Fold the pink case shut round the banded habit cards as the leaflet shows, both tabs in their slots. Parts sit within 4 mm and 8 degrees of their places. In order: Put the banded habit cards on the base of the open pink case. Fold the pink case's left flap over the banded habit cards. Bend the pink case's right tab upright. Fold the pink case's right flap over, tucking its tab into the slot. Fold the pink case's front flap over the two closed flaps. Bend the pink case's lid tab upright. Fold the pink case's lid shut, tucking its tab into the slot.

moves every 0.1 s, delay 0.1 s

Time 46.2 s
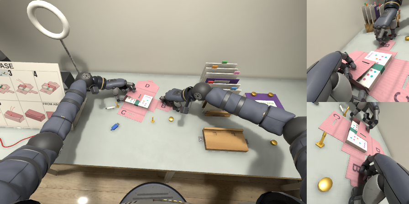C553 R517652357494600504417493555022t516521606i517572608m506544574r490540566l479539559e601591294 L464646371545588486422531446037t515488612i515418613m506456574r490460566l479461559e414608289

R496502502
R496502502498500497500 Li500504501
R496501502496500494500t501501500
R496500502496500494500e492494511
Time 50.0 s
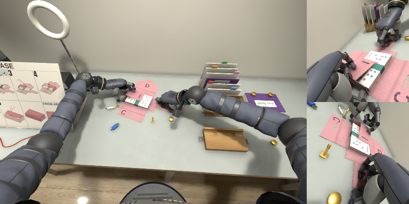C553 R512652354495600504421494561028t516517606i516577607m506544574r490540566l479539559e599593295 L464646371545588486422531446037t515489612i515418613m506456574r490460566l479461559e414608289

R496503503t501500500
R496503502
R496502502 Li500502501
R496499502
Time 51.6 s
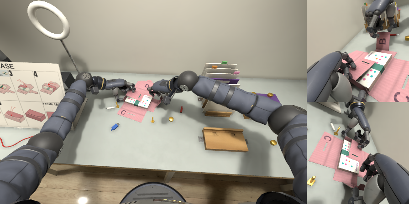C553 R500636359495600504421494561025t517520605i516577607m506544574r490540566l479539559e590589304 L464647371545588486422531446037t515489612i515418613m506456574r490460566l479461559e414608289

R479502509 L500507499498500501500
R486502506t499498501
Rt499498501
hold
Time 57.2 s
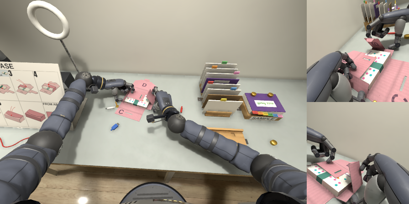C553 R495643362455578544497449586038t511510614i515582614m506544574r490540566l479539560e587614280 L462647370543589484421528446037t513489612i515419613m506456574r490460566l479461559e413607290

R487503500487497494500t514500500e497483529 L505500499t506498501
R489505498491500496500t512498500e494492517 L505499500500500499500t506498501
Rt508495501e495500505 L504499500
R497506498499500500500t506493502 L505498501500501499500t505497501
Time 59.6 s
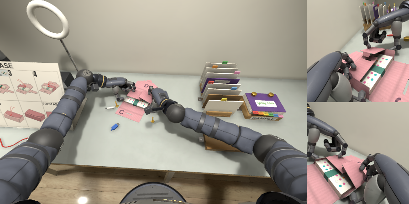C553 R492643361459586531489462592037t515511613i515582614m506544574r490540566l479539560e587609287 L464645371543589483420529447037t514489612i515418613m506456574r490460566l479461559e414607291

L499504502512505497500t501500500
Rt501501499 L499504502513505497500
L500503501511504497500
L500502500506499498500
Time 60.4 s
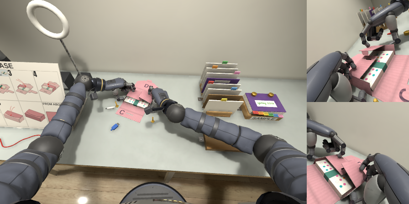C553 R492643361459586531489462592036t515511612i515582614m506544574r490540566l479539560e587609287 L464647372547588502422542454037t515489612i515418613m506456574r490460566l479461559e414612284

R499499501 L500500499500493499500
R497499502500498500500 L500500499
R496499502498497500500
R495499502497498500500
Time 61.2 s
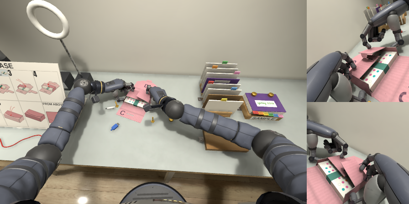C553 R490643362458587526485465592037t515511613i515582614m506544574r490540566l479539560e587607290 L464646371547588505426543448037t515489613i515418613m506456574r490460566l479461559e413614281

R504500499503501501500
R505501498503502500500t501501499
R504501498502502500500
R502500499t499500500 Lt501500500
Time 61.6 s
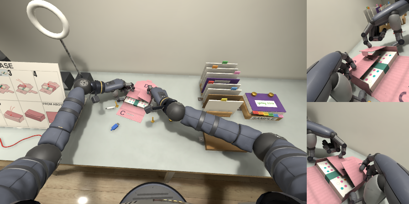C553 R491643361458586530487462591036t516512612i515582614m506544574r490540566l479539560e587609288 L464646371547588505426543448037t515489613i515418613m506456574r490460566l479461559e413614281

hold
hold
Lt501500499
Lt501499499i500500499
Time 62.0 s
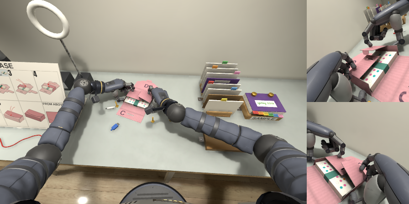C553 R492643361458585531488461591036t515512612i515582614m506544574r490540566l479539560e587609288 L464647371547588505426543448037t515489613i515418613m506456574r490460566l479461559e413614281

L502501501500502499500t500498500i500502500
L503502503499506500500t500494500i501506499m500500498r500500498l500500499
L503503503498505502500t500491499i501509498m500500497r500500497l501500497
Rt501500500 L502504502497500503500t500491499i501508498m500500497r500500497
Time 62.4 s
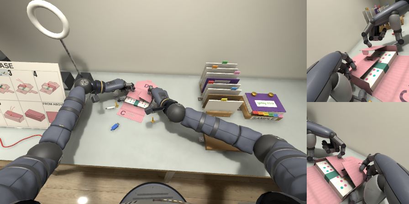C553 R492643361458586531488461591036t514512612i515582614m506544574r490540566l479539560e588609288 L465647372547588502423542452032t515486612i515421613m506456573r490460565l478461559e414612285

L499504500498495503500t501496499i500503499m500500497r500500497l501499497
L497504499499493501500t502496499i500503500m500500497r500500497
L496505499500491500500i500504499m500500497r500500497l500500498
L495505499500491499500t503496499i501505499m500500497r500500497l500500498
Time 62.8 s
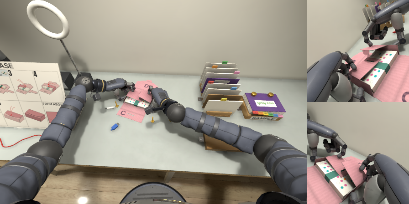C553 R491643361458585531488461591036t515512612i515582614m506544574r490540566l479539560e587609288 L464647373545589504426540446028t513482611i516423611m506456569r490460561l479460555e413613282

Rt501499500 L495505499499491500500t502495498i500506498m500500497l500500498
L496505499499492501500m500500497r500499498l500499498
L497504499500494500500t502497498i500505499m500500497e495502492
Rt501500500 L498502499502498497500t502498498i500504499m500499498r500499498l500499499
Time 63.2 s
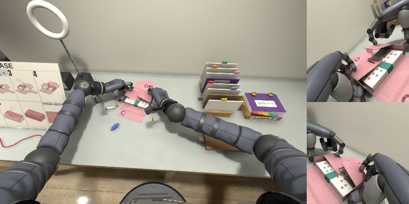C553 R492643361458586531488461591037t515511612i515582614m506544574r490540566l479539560e587609288 L462647373545589510433541438024t514479609i516425609m506456565r490459558l479460553e411615278

L500501500502501497500t502498497i501503498m500499498l500499499
L502499500502502498500i501504497m500499499r499499499
L502498500501503499500t502498498i501502499m500500501r499499500
L502498500500504500500i500501500m500501503r500499502l501501502
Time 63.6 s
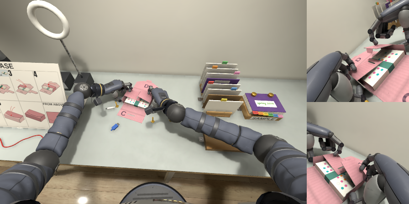C553 R492643361458586531488461591037t515511612i515582614m506544574r490540566l479539560e587609287 L463647373549587512434545440021t515478606i517429606m506455563r490459557l478459552e412616277

Lm500501504r500500503l501501503
Rt500501500 L501500499499501500500t500501501i499497502m500501504r500501504l501501503
L500501499t499507502i498493502m500500504r500501503l500501503
Lm500500503r500501503
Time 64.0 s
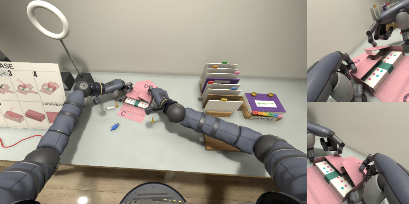C553 R492643361458586531488461591037t515511612i515582614m506544574r490540566l479539560e587609288 L463647372549587509431545442021t516478606i517427608m506457568r490459561l479460555e412615279

Lt500502499i500498499m500500506r500501505l500501504
Lt500503500i500497500
Lt500503501r500500502
Lr500500501
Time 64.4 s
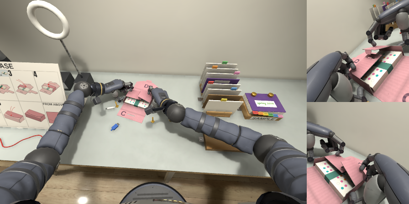C553 R492643361458586531488461591036t515511612i515582614m506544574r490540566l479539560e587609287 L463647372549587509432545442030t516484607i516422608m506457574r490460566l479461559e412615279

Rt499500500 Lt500501501
hold
hold
R501501499
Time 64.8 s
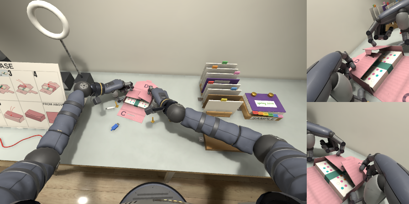C553 R492643361458586531488461591036t515512612i515582614m506544574r490540566l479539560e587609287 L463647372549587509432545442032t516486608i516421609m506457574r490460566l479461559e412615279

R502501499498500500500
R502501499497500500500
R500501500497499499500
R499502500496498499500
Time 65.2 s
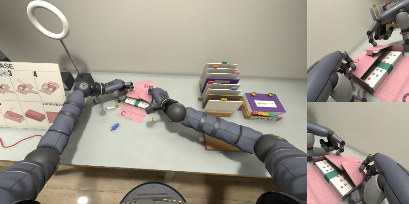C553 R492644361458586528487464592036t515512612i515582614m506544574r490540566l479539560e588608288 L463647372549587509432545442032t516486609i516421609m506457574r490460566l479461559e412615279

R500501501496499500500
R500501501496499500500
R500501500496499499500
R499500501497499499500i499500500
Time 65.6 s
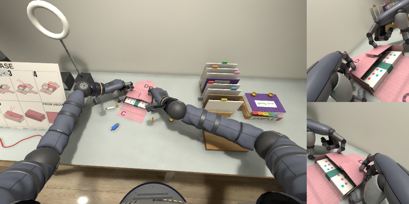C553 R492644361458588522485469594036t515512612i515582614m506544574r490540566l479539560e588606291 L463647372549587509432545442032t516486609i516420609m506457574r490460566l479461559e412615279

R499500501498499499500
R498500500498499500500 L500499500500499500500
R499500500498499500500 L500498500500498500500
R499500501498499500500 L500499499500497500500
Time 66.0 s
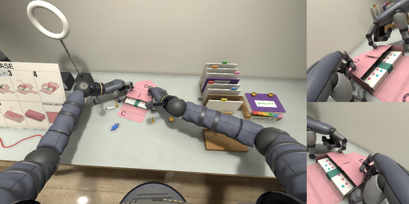C553 R491644361459589519484472595036t514512612i515582613m506544574r490540566l479539560e588604292 L463647372549587510432544442032t516486609i516420609m506457574r490460566l479461559e412615278

R499501501 L501499499501497500500
R498501500499499500500t501500500
R498501500498499499500 L500499500500499500500
Ri501500500
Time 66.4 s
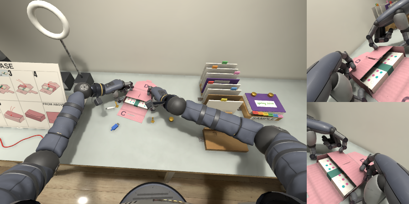C553 R491644361459590517482474595036t515511612i514583613m506544574r490540566l479539560e588603294 L463647372548587512434545440032t516486609i516420609m506457574r490460566l479461559e411616277

R499500501
hold
hold
R500499500503500501500
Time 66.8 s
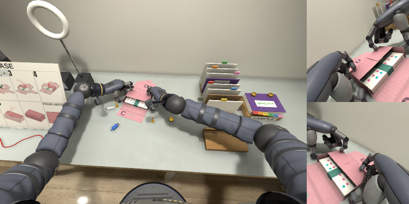C553 R491644361459590516482475595037t515511612i515583613m506544574r490540566l479539560e587603294 L463646372548587512434545439032t516486608i516420609m506457574r490460566l479461559e411616277

R500498499506501501500
R500498499505501501500
hold
hold
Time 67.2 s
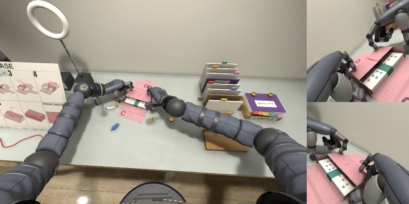C553 R491644361458588521483469594037t515511613i515583613m506544574r490540566l479539560e588605291 L463646372548587512434545439032t515486608i516420609m506457574r490460566l479461559e411616277

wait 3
L501499499
R500500500
Lt501500499
hold
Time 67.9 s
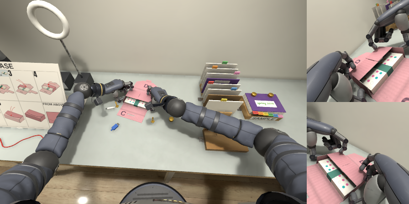C553 R491644361458588521483470594037t515511612i515583613m506544574r490540566l479539560e588605291 L463646372548587512434545439033t515486608i516420609m506457574r490460566l479461559e411616276

Rt501500499
hold
R499499500 L501502500
R498498500t501500500 L501503500
R497498501
R496498501 Lt501499501
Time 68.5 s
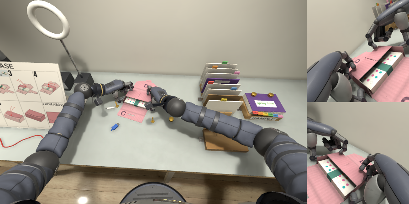C553 R490643361459589521483470594037t514511612i515583613m506544574r490540566l479539560e587605292 L463647372548587512434545439032t515486607i516420609m506457574r490460566l479461559e412616277

R496499501
R496499501t503501500 Lt502500501
L501502499t503500501
Rt504501500
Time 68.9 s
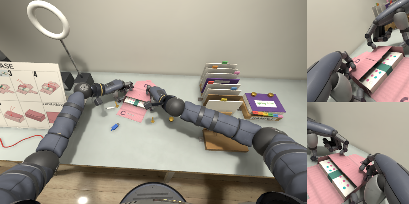C553 R490643361459589521483470594037t513510612i515583613m506544574r490540566l479539560e587605292 L463647372548587512434545439032t514485608i516420609m506457574r490460566l479461559e411616277

R499499501t505502500
R501499500 Lt504501501
R504499499t505502500
R505500498 Lt505501501
L502501499
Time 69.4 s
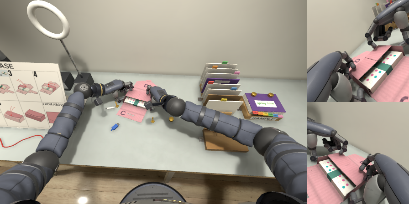C553 R491643361459589521483470594037t516511612i515583613m506544574r490540566l479539560e588605291 L463647372548587512434545439032t516485608i516420609m506457574r490460566l479461559e412616276

hold
R500500500
Lt502501501
Rt501501500
R501501499499501500500 Lt501501500
R501503499498502500500 L501500499
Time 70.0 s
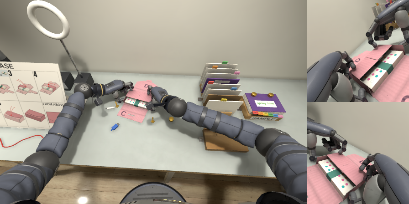C553 R491643361458588521483470594036t516511612i515583613m506544574r490540566l479539560e588605291 L463647372548587512434545439033t517486609i516420609m506457574r490460566l479461559e412616276

R501503499496502500500t500501500 L501499499t500499500
R500502500495502499500 L500497500
R499501500494502499500 Lt500499500
R498501500495502499500
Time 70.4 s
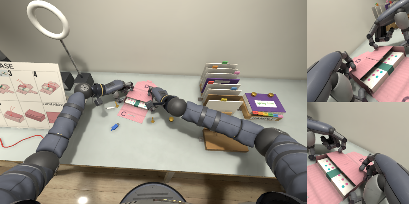C553 R492644360460590517486475596036t516512612i515583613m506544574r490540566l479539560e587605292 L464646372548587512434545439033t517486609i516420609m506457574r490460566l479461559e411616276

R497501501496501499500 Lt499500500
R496501501t500501500i499500500
R496500501498500500500
R496500502498499500500t501500500e497495507
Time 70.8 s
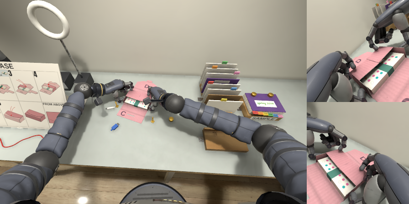C553 R491644361461591513486480597036t515512612i515583613m506544574r490540566l479539560e586604294 L464646372548587512434545439033t515486609i516420609m506457574r490460566l479461559e411616276

R496501502498499500500
R496501501498500500500t502501500i500500501 Lt502499499
hold
Rt503501500
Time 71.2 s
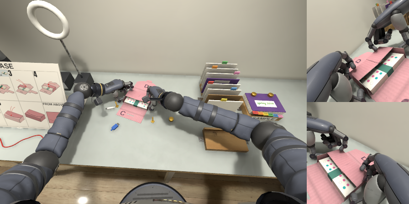C553 R490644361461591511486483597037t513511613i515582613m506544574r490540566l479539560e585603296 L463646372548587512434545439032t514486608i516420609m506457574r490460566l479461559e411616277

hold
Rt504502499 Lt503500500
Rt505500502i501502504 Lt504500500
R500500500502498501500i501502505
R502500499506495501500t505499503i500503505 L502499500t504503505i499496507
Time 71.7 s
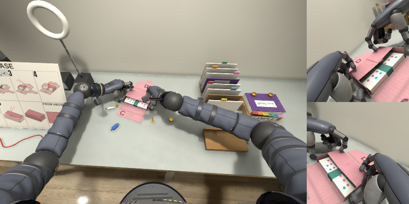C553 R490644361460591512485481597038t514510614i516583616m506544574r490540566l479539560e586602296 L463646372548587512434545439032t514486608i516420609m506457574r490460566l479461559e411616277

R503499497509493502500t505499502 L502496500499502502500t503506508
R504497497510491503500t504500502i500502502 L502492500497505504500t503506508i500497505
R503495500503491502500t502500501i500500499 L502488500495507507500t502504505i500499502
R502495505494492500500t499500501 L500485500493508509500t500497497i501504493
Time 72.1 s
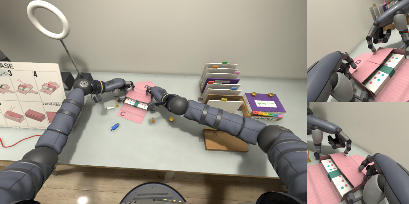C553 R491643360456589516474471592040t519509616i515586619m506544574r490540566l479539560e590601294 L464643372544590505428538442041t518492617i515416616m506457574r490460566l479461559e410613281

R500494509488493498500t497499500 L499485499494508509500t498493492i500505493
R500495511485493498500t497500500 L499488495495506510500t498494491i501504493
R499495512484492498500t498500500 L501490480499501510500t499496494i500503497
R500495512485493498500t499499501i500501501e490463527 L503491465503496510500t499500501i500501500
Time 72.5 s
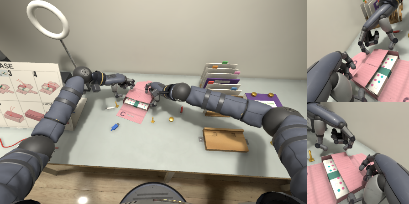C553 R491641364458591493463490592040t516509617i515585618m506544574r490540566l479539560e589588304 L463638368530595496419523446031t516485608i516422608m506457574r490460566l479461559e407608284

R499495510485494497500e486470523 L505494457504493510500t500497500i501504499m500500499r500500499
R498498509484494497500 L507497459503493509500t500498499i500501499m501500500r500499500
R497501509484494496500 L509506465502495508500t501495498i501504499m500500498r500500498l500500499
R497504509484495495500 L511515471501496508500t501500499i500499501m500500501r500500501l500500501
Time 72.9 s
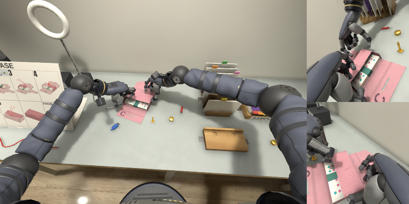C553 R491640368464588469455513588042t515508618i515586619m506544574r490540566l479539560e582578313 L466638352516599504422515439027t516482607i516425607m506456574r490460565l479461559e399612271

R496506507485495494500 L512522476500496507500m500500501r500500501l500500501
R495507506485495495500 L511524480500497506500m500500501
R495507505488496495500 L509521485500498505500
R497507503491497496500 L507517490500498504500
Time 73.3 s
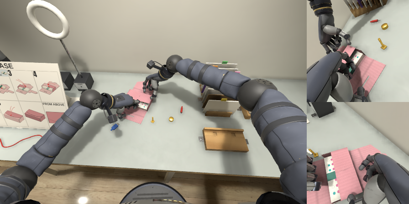C553 R489642370474582449451535580042t515508618i515586619m506544574r490540566l479539560e567578317 L470647343507600504424508436028t517483607i516424608m506457574r490460566l478461560e400616264

R499504501495499498500 L504510495
hold
hold
R501503498 L501504498
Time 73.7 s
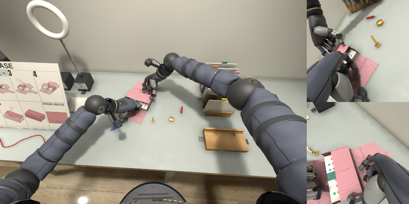C553 R489643370476580445451539578042t515508618i515586619m506544574r490540566l479539560e563578318 L471649341505600504425507435028t517483607i516424608m506457574r490460566l478461560e401617263

R500507497 L501507497
R500508497500501500500 L501507497
R500507499 L500505499
L500503500
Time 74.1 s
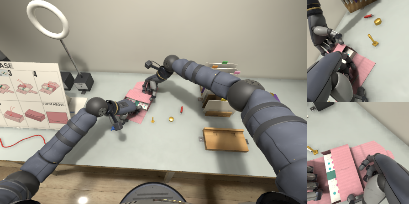C553 R489645369475580445451539578043t515507618i516585618m506544574r490540566l479539560e564580317 L471652341505600505425507435028t517483607i516424608m506457574r490460566l478461560e401618262

Lt499500500
Rt499502500 L500502502
L501502504
Ri499501501 L501502505
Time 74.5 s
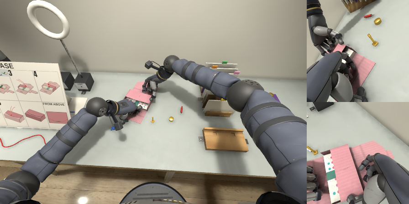C553 R489645369475580445451539578043t515507618i516585618m506544574r490540566l479539560e563580318 L471652341505600504425507435028t516483607i516424608m506457574r490460566l478461560e402618263

Rt499502500 L501502504
Rt499502500 L501502504t499499499
L501502504t498499499
Ri499501500 L502500503
